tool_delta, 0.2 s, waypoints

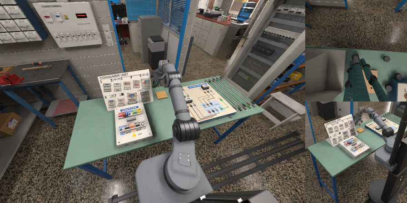R 18 667 843, -22 91 34, 48 -21 85, 30. Base. Camera 736, 0 73 68, 100 0 0

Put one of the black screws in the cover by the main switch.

R489488489500500498487 B500500500
